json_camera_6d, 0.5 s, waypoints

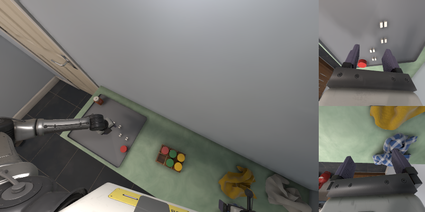R 358 508 571, 0 36 93, 97 24 -9, 94. L -336 151 780, 0 36 93, 75 -62 24, 59. Base. Head 15 69. Camera 885, 0 -36 -93
{"right": {"position": [0.358, 0.508, 0.571], "rotation": [0.259, -0.901, 0.349, 0.966, 0.242, -0.093], "gripper": 0.094}, "left": {"position": [-0.336, 0.151, 0.780], "rotation": [-0.667, -0.695, 0.269, 0.745, -0.622, 0.240], "gripper": 0.059}, "base": [0.000, 0.000, 0.000], "head": [0.262, 1.199]}

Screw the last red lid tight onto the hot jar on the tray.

{"right": {"position": [0.358, 0.508, 0.571], "rotation": [0.259, -0.901, 0.348, 0.966, 0.242, -0.093], "gripper": 0.094}, "left": {"position": [-0.252, 0.277, 0.754], "rotation": [-0.826, -0.525, 0.204, 0.563, -0.770, 0.301], "gripper": 0.059}, "base": [0.000, 0.000, 0.000], "head": [0.263, 1.199]}
